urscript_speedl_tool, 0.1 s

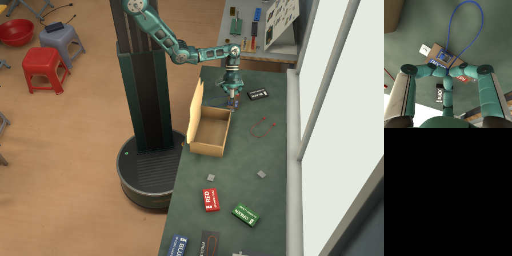R 183 1334 1337, 7 100 1, 9 -1 100, 8, tips 0 -13 136, 10 6 136, -10 6 136. Base. Camera 2180, -1 76 64, 100 2 0

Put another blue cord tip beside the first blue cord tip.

speedl(in_tool([0.007, -0.017, 0.032, -0.03, 0.12, 0.17]), a=5)
rq_move(255)
set_thumb([0.000, 0.000, 0.000])
set_index([0.000, 0.000, 0.000])
set_middle([0.000, 0.000, 0.000])
set_base([0.000, 0.000, 0.00])
